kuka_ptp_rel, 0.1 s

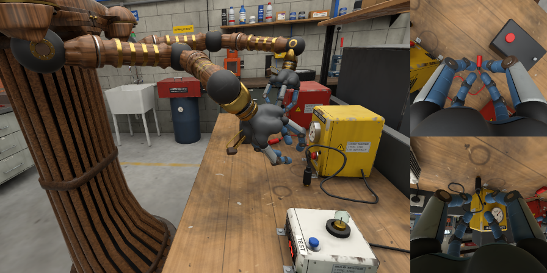R joints -50 85 101 115 -36 -85 -143, 781 -202 148, 63 28 -73, 15 87 47, 48, tips 0 -34 179, 34 0 179, 0 33 179, -34 -1 179. L joints 29 92 -100 60 118 -88 21, 801 178 163, -26 -27 -93, -96 15 22, 24, tips 0 23 176, 20 0 176, 0 -20 176, -20 0 176. Torso joints 371. Camera 653 -813 442, -17 91 -38, 98 16 -6

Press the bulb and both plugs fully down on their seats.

R: PTP_REL {A1 -0.10, A2 0.37, A3 -1.35, A4 -0.39, A5 -3.14, A6 -0.25, A7 1.53}
R: GRIP(49.5)
L: PTP_REL {A1 -1.11, A2 -1.34, A3 -0.47, A4 -2.92, A5 0.18, A6 -0.40, A7 -0.38}
L: GRIP(35.5)
SET_torso({t1 2.2})
